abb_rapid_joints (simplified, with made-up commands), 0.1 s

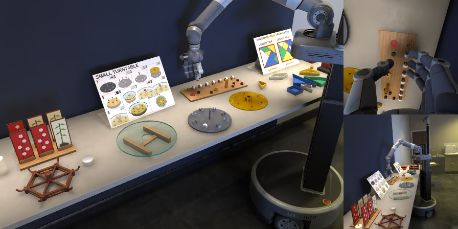R joints -3 61 9 78 -24 48 40, 698 93 124, 0 0 -100, 79 -61 0, 36, tips 0 -31 176, 30 29 178, 0 29 178, -30 29 178. Torso joints 950. Base. Camera 79 1804 972, 35 -77 -53, -92 -40 -4
MoveAbsJ [-2.7,61.0,8.6,78.3,-23.7,48.3,40.3], v10, fine, tool0;
g_MoveTo 36.1;
Set_thumb [0.0,-30.5,175.6];
Set_index [30.3,28.6,178.1];
Set_middle [0.0,28.8,178.2];
Set_ring [-30.3,28.6,178.1];
Set_torso [949.9];
Set_base [0.0,0.0,0.0];

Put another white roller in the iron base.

MoveAbsJ [-1.8,65.5,7.4,74.3,-23.1,47.6,40.8], v300, fine, tool0;
g_MoveTo 35.9;
Set_thumb [0.0,-30.2,175.6];
Set_index [30.3,27.8,177.9];
Set_middle [0.0,28.5,178.1];
Set_ring [-30.3,27.9,177.9];
Set_base [0.1,0.0,0.0];
